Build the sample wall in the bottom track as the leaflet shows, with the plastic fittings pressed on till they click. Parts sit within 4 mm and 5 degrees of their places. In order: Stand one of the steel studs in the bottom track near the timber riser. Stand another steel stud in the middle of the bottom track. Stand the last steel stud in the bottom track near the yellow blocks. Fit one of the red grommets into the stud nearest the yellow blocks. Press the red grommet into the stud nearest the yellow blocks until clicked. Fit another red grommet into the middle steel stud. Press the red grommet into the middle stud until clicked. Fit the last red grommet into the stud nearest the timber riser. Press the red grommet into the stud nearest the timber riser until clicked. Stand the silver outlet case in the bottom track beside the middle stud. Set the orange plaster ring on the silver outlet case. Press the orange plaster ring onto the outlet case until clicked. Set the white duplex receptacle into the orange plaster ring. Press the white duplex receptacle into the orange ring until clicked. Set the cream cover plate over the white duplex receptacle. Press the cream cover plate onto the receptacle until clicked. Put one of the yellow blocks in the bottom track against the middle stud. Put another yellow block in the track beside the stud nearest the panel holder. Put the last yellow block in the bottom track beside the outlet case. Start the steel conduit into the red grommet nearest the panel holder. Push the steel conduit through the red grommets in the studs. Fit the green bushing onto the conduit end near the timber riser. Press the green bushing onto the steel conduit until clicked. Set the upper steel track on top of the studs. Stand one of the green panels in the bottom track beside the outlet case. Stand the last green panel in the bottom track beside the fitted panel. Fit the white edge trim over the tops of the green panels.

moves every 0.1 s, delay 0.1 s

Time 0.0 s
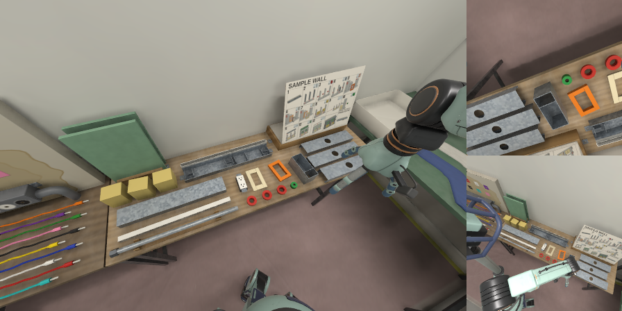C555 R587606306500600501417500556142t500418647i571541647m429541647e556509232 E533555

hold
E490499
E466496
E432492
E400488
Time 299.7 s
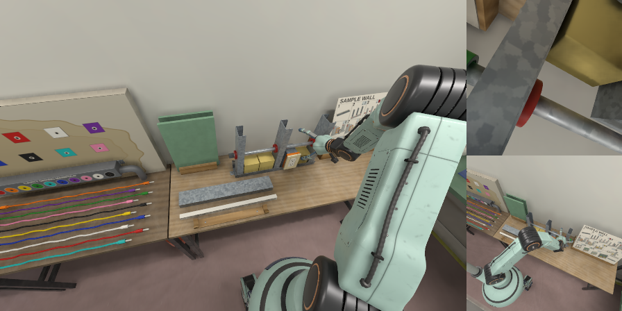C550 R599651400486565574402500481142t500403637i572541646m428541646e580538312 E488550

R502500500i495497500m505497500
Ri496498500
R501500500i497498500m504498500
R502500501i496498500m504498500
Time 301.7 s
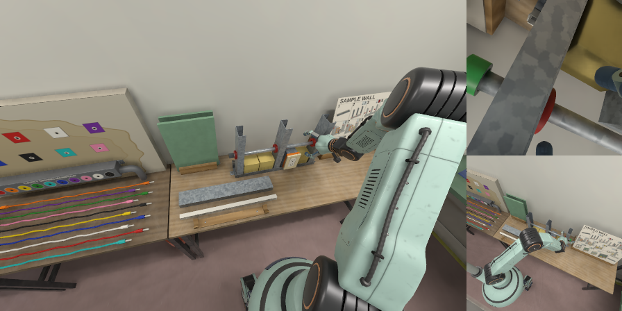C550 R602651400486565574402500481124t500402637i550529647m453527647e582539312 E488550

Ri496498500m504497500
Ri496498500m505498500
Ri496498500m505498500
Ri496498500m505498500
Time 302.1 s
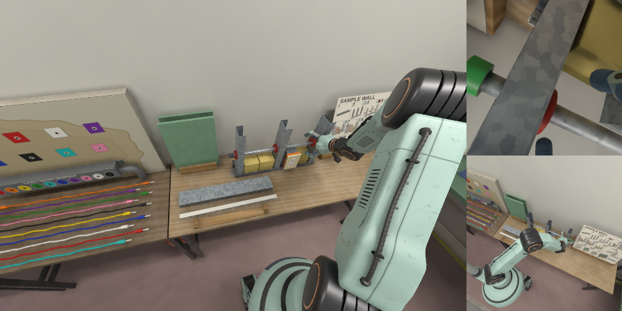C550 R602651400486565574402500481116t500402637i545526647m458524647e582539312 E488550

Ri496498500m504497500
Ri496497500m504497500
Ri496497500m504497500
Ri496497500m504498500
Ri496498500m504498500
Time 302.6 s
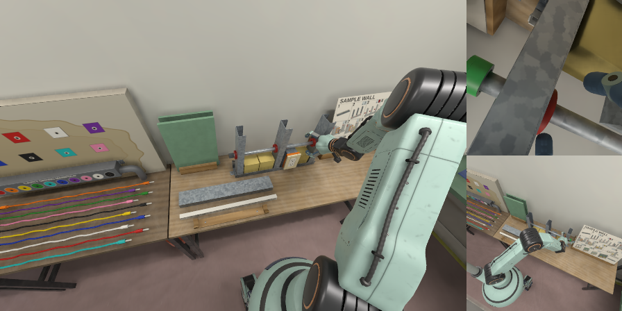C550 R602651400486565574402500481108t500402636i540523647m463521647e582539312 E488550

Ri495498500m505498500
Ri495498500m504498500
Ri495497500m504497500
Ri495497500m504497500
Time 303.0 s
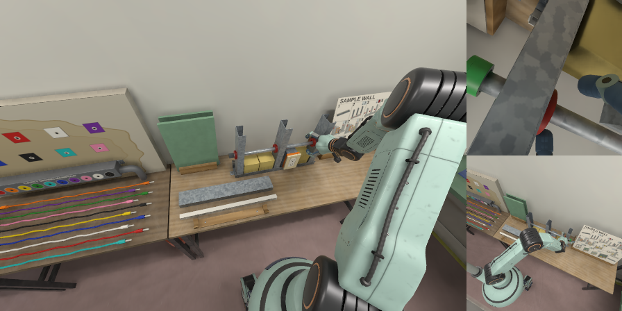C550 R602651400486565574402500481102t500402636i536521647m468519647e582539312 E488550

Ri495497500m504497500
Ri495497500m505498500
Ri495497500m505498500
Ri495497500m505498500
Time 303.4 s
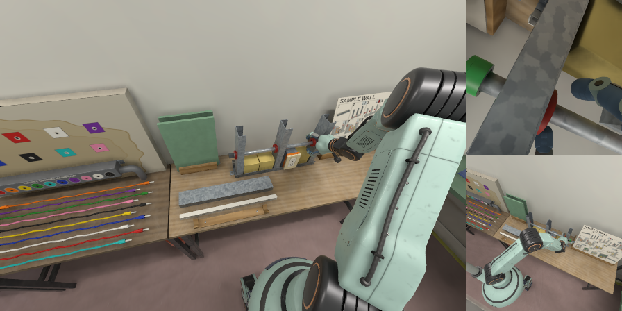C550 R602651400486565574402500481093t500402636i529517647m473515647e582539312 E488550

Ri495497500m504497500
Ri495497500m504497500
Ri495497500m504497500
Ri495497500m505497500
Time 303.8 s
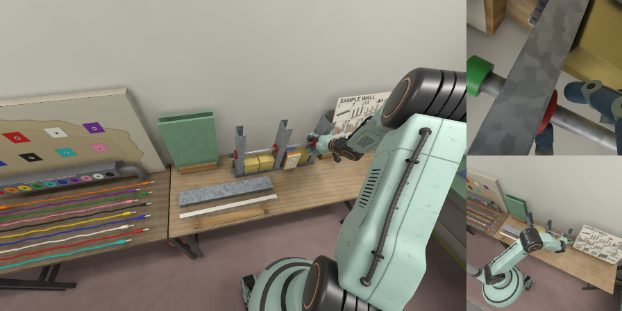C550 R602651400486565574402500481084t500402636i524514647m478512647e582539312 E488550

Ri495497500m505498500
R500499500i495497500m505498500
Ri495497500m505497500
Ri495497500m505497500
